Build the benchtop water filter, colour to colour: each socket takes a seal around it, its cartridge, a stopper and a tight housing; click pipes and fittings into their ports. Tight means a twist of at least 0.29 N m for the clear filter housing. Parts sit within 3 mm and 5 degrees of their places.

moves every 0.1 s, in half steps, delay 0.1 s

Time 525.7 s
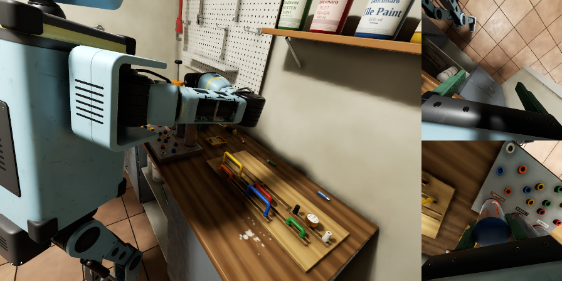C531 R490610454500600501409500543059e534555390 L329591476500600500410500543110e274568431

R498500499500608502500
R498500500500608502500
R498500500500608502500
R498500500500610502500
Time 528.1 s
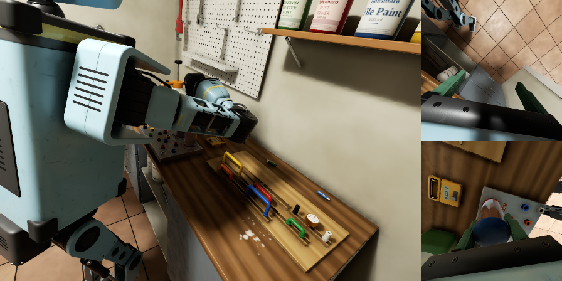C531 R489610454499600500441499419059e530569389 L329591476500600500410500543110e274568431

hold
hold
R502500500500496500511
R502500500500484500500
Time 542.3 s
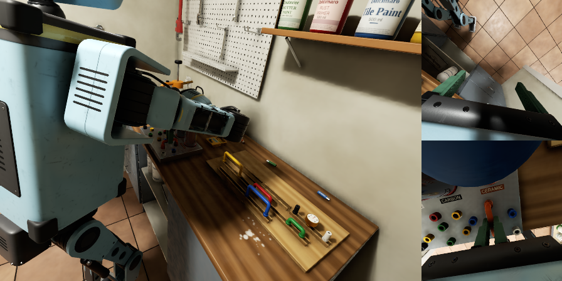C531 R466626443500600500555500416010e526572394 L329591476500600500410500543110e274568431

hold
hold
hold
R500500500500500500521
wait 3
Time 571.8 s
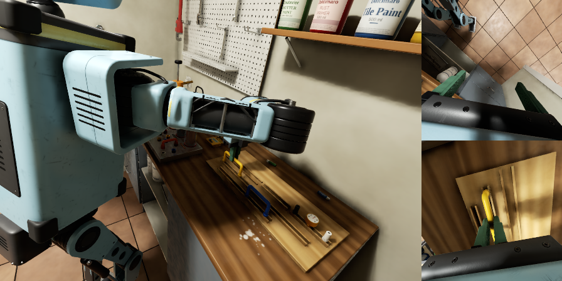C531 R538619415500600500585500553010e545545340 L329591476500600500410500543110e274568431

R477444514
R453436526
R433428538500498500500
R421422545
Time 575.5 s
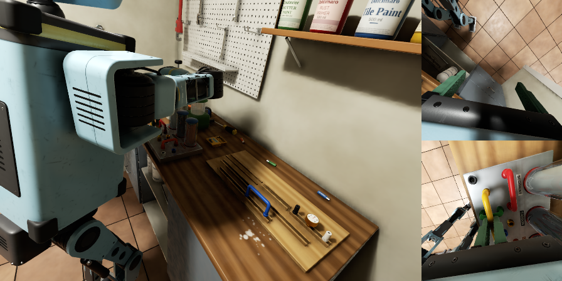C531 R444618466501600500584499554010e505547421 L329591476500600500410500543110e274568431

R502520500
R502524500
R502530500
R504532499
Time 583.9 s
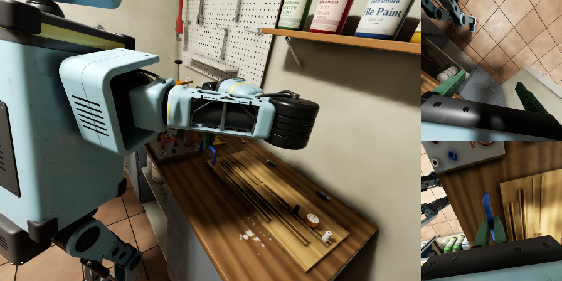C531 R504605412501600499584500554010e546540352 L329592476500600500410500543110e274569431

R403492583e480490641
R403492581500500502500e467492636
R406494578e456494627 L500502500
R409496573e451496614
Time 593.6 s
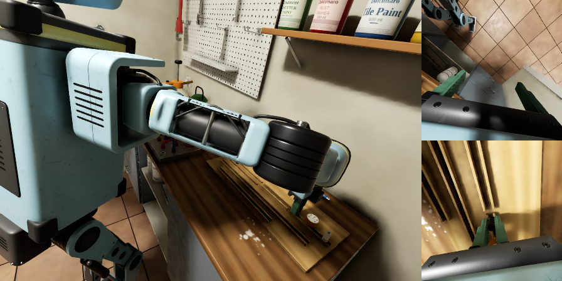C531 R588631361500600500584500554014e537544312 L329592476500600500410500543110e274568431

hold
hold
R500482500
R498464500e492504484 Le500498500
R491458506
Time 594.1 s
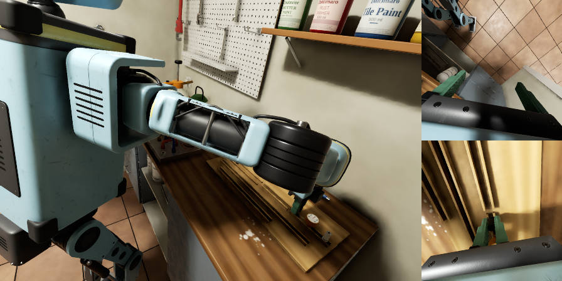C531 R588627361500600500584500554014e536545310 L329592476500600500410500543110e274568431

R481460515
R460462529
R438464547
R418468560500500502500
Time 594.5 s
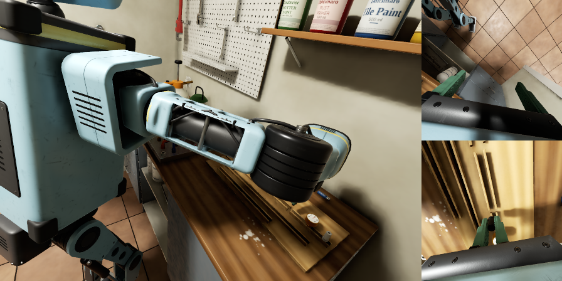C531 R582620366501600500584500554014e535544307 L329592476500600500410500543110e274568430

R408470567
R403474572
R403478574
R401482575
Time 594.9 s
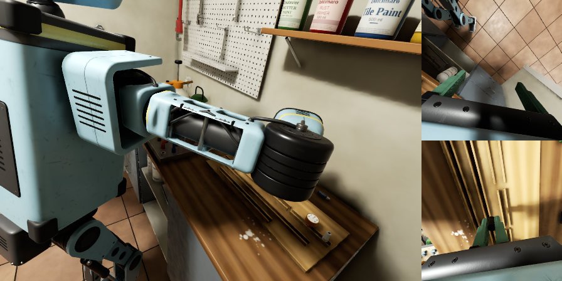C531 R561614381500600500584500554014e536543310 L329592476500600500410500543110e274568431

R401482575
R403482574
R403482572
R401482573e526494578
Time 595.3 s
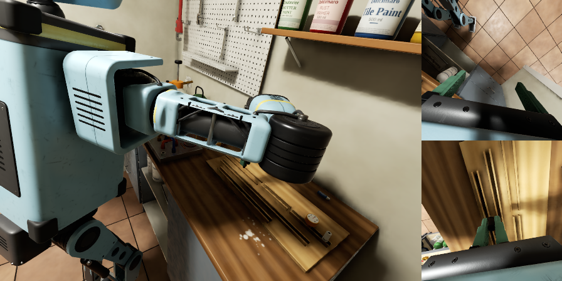C531 R537609399500600500584500554014e542544323 L329592476500600500410500543110e274568431

R401482575e524488593
R403480574
R401482573
R401482575
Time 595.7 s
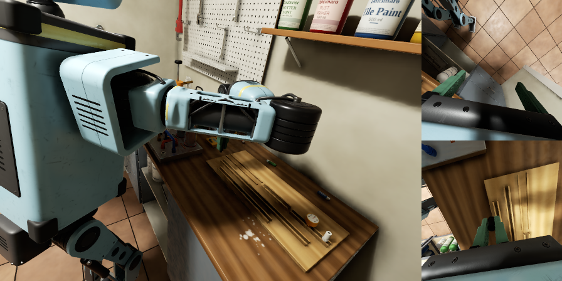C531 R517605414501600500584500554014e546541345 L329592476500600500410500543110e274568431

R403482574
R403482574e484484622
R401482573e472480623
R401484575e461486621
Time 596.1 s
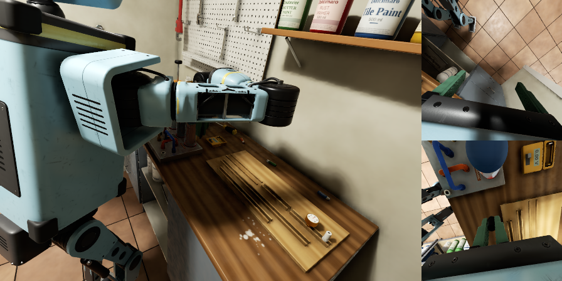C531 R496601430500600500584500554014e542538373 L329592476500600500410500543110e274568430

R399488573e452492618
R399496573e442496614
R401502575e435500608
R401506575e426504599
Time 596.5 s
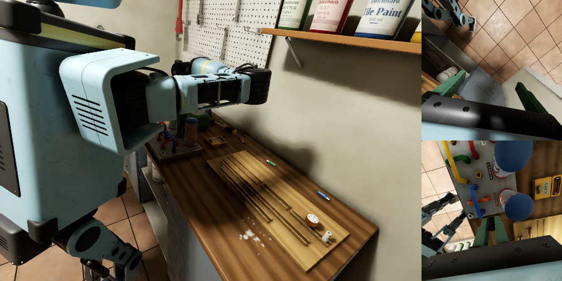C531 R473600446501600500584500554014e529537399 L329592476500600500410500543110e274568431

R401508575e418506591
R401508575e412506582
R401508575500500502500e406508576
R401508575
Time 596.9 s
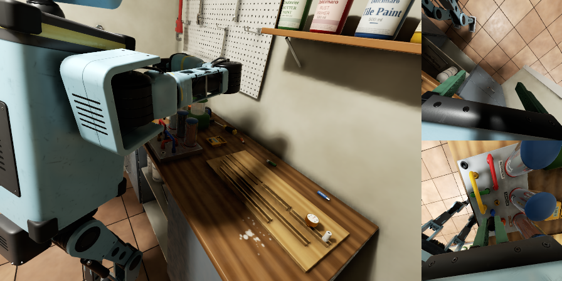C531 R451601463500600499584500554014e509538418 L329592476500600500410500543110e274568431

R405510572
R419514562
R438518549
R459522533
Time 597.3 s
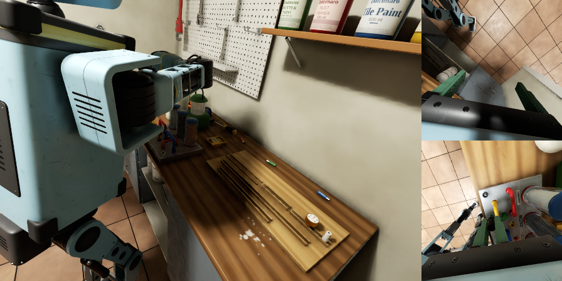C531 R431604477500600499584500554014e489541428 L328592476500600500410500543110e274568431

R477530522
R489548513
R495566505
R500562502
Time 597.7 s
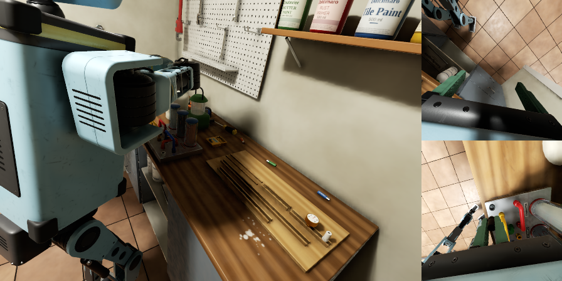C531 R426613481500600500584500554014e483548430 L329592476500600500410500543110e274568430

R500544500
R502522500
hold
hold
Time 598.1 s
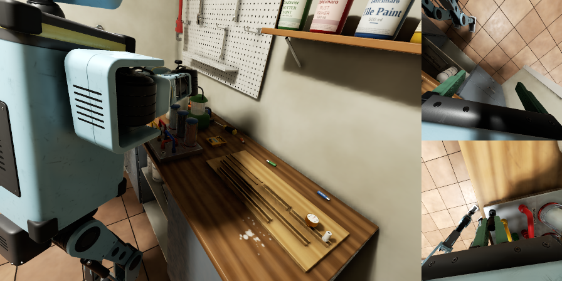C531 R426621482500600500584500554014e482551430 L329592476500600500410500543110e274568430

hold
R500502500
R500506502
R500510502
R500512502
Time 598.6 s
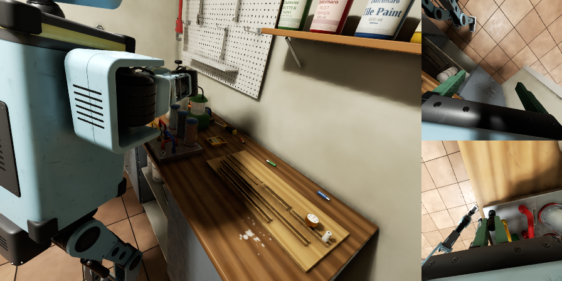C531 R427622482500600500584500554014e482552430 L329592476500600500410500543110e274568430

R500512502
R500512500
R500510500
R500510500
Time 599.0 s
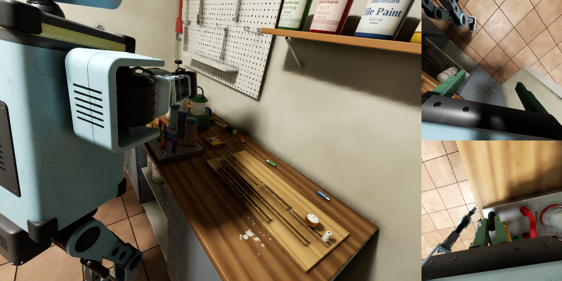C531 R427624482500600500584500554014e482553430 L329592476500600500410500543110e274568430

R502512500
R502512500
R500510500
R500510500
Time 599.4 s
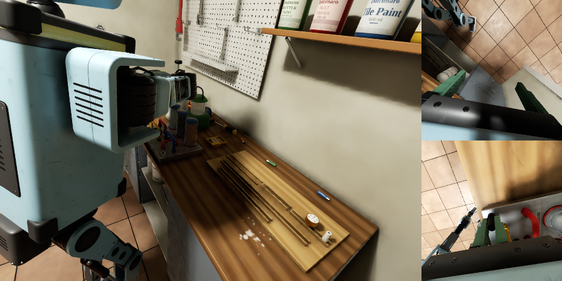C531 R427627482500600500584500554014e481554430 L329592476500600500410500543110e274568430

R500514500
R500518500
R500524500
R500528500
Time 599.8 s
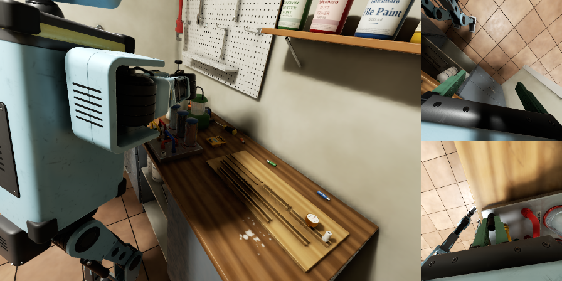C531 R427627482500600500584500554014e481554429 L329592476500600500410500543110e274568430

R500534500
R500502502
hold
R500502502
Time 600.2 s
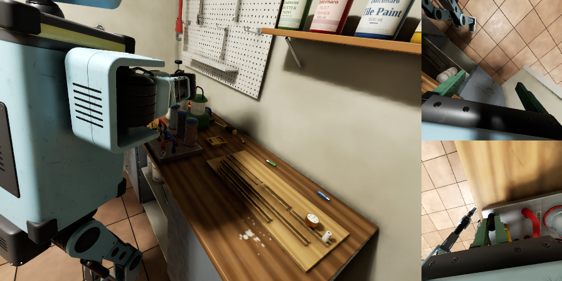C531 R427627482500600499584500554014e481554430 L329592476500600500410500543110e274568431

hold
L500500500
hold
R500502500
R500500500
R500496500
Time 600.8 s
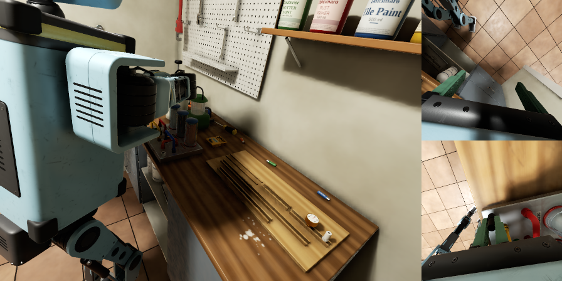C531 R427627482500600500584500554014e481554430 L329592476500600500410500543110e274568430

hold
hold
hold
R500502500
R500508500
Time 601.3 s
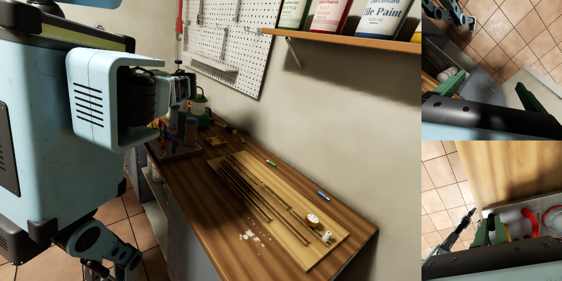C531 R427626482500600500584500554014e481554430 L329592476500600500410500543110e274568430

R500512500
R500512500
R502518500
R502522500
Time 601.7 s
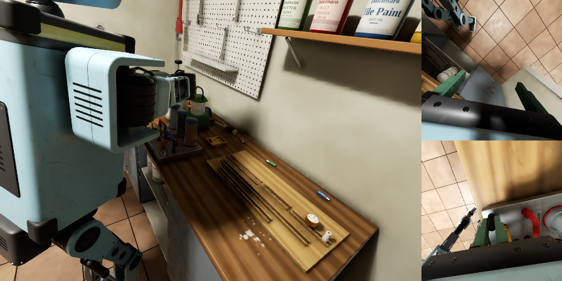C531 R427627482500600500584500554014e481554429 L329592476500600500410500543110e274568430

R502528500
R502532500
R502538500
R502542500
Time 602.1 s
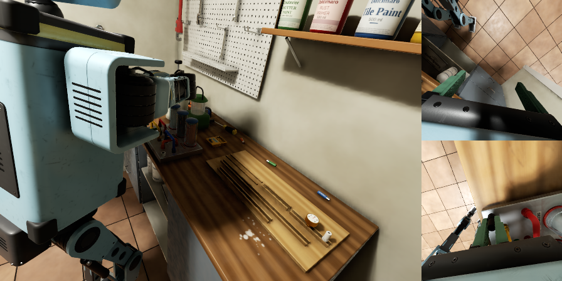C531 R427627482500600501584500554014e481555429 L328592476500600500410500543110e274568430

R500500502
hold
R500500502 L500498502
hold
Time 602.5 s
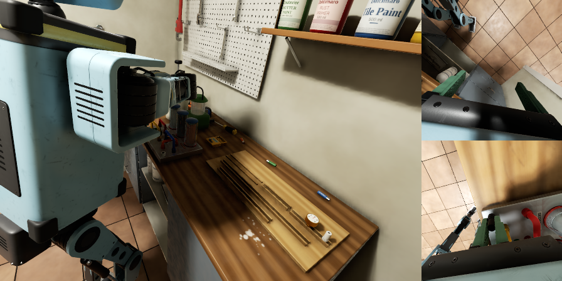C531 R427627482500600500584500554014e481555430 L329592476500600500410500543110e274568431

hold
hold
R500496500
R502494500
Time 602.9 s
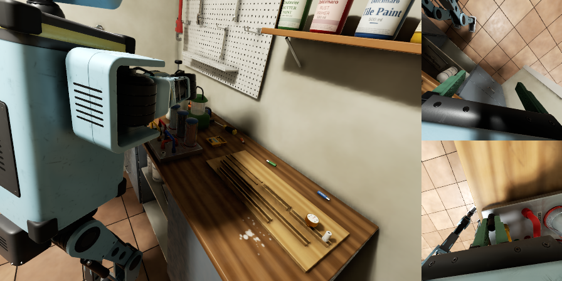C531 R427627482500600500584500554014e481554430 L329592476500600500410500543110e274568430

hold
L500500500
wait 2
R500500500500500500500
hold
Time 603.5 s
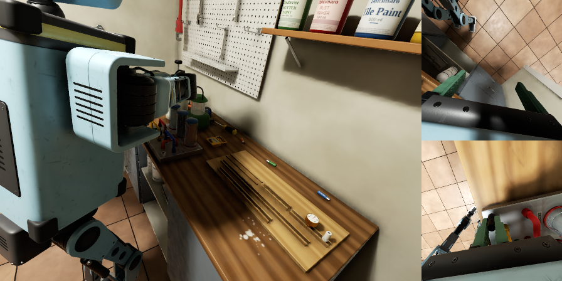C531 R427627482500600500584500554014e481554429 L328592476501600500410500543110e274568430

hold
hold
hold
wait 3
R500500500500500500516
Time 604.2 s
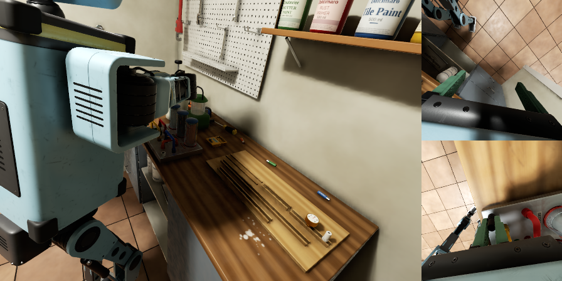C531 R427627482500600501584500554014e481554429 L328592476500600500410500543110e274568430

hold
hold
hold
hold
R500488500
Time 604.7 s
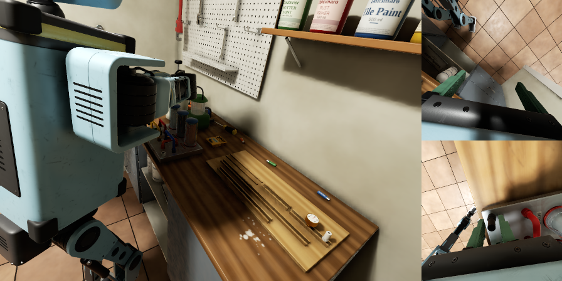C531 R427627482500600501584500554030e481554429 L329592476500600500410500543110e274568430

R500470500
R502446500
R500426500
R503430497
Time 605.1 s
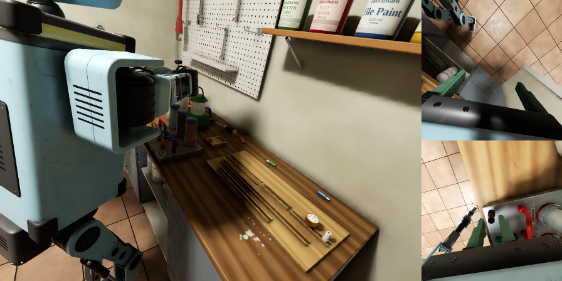C531 R427616482500600501584500554030e483548430 L329592476500600500410500543110e274568430

R510450491
R526462479
R543466466
R563472449
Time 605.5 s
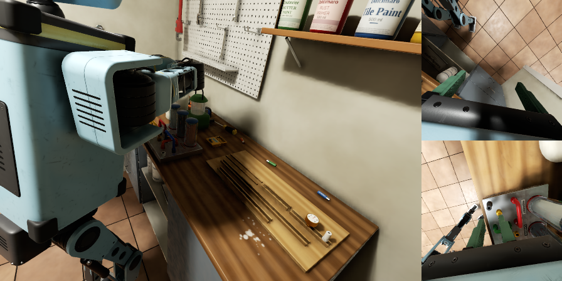C531 R432606477500600501584500554030e492542427 L328592476501600500410500543110e274568430

R580480434
R590484425
R594486422
R594486422498500499500
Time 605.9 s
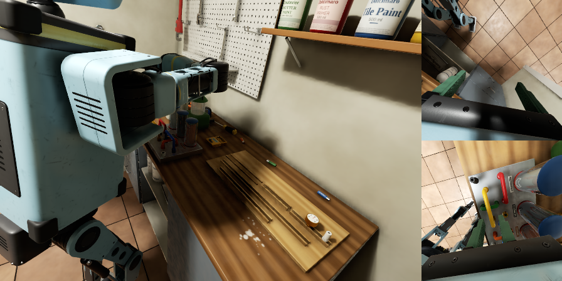C531 R451602462500600501584500554030e514539415 L329592476501600500410500543110e274568430

R594486424
R594486422e581486411
R594488422e576486402
R596492422e568494394
